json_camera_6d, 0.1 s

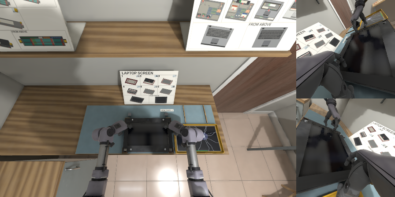R 165 238 858, -10 42 90, -76 -61 20, 35, tips 17 13 116, 24 83 117, 5 43 74, -11 40 66, -27 37 60. L -169 238 859, 11 43 90, -76 61 -20, 35, tips 17 -13 116, 24 -83 117, 5 -43 74, -11 -40 66, -27 -38 59. Base. Head 0 64. Camera 917, 0 -43 -90
{"right": {"position": [0.165, 0.238, 0.858], "rotation": [-0.639, 0.667, -0.383, -0.763, -0.614, 0.203], "gripper": 0.035, "thumb": [0.017, 0.013, 0.116], "index": [0.024, 0.083, 0.117], "middle": [0.005, 0.043, 0.074], "ring": [-0.011, 0.040, 0.066], "little": [-0.027, 0.037, 0.060]}, "left": {"position": [-0.169, 0.238, 0.859], "rotation": [0.635, 0.666, -0.390, -0.765, 0.613, -0.199], "gripper": 0.035, "thumb": [0.017, -0.013, 0.116], "index": [0.024, -0.083, 0.117], "middle": [0.005, -0.043, 0.074], "ring": [-0.011, -0.040, 0.066], "little": [-0.027, -0.038, 0.059]}, "base": [0.000, 0.000, 0.000], "head": [0.001, 1.121]}

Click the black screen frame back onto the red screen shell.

{"right": {"position": [0.166, 0.231, 0.842], "rotation": [-0.639, 0.667, -0.384, -0.763, -0.614, 0.203], "gripper": 0.038, "thumb": [0.015, 0.010, 0.116], "index": [0.024, 0.082, 0.117], "middle": [0.005, 0.043, 0.075], "ring": [-0.011, 0.040, 0.067], "little": [-0.027, 0.037, 0.060]}, "left": {"position": [-0.168, 0.231, 0.843], "rotation": [0.636, 0.666, -0.391, -0.765, 0.613, -0.199], "gripper": 0.038, "thumb": [0.015, -0.010, 0.116], "index": [0.023, -0.083, 0.117], "middle": [0.005, -0.043, 0.074], "ring": [-0.011, -0.040, 0.066], "little": [-0.027, -0.038, 0.059]}, "base": [0.000, 0.000, 0.000], "head": [0.001, 1.121]}
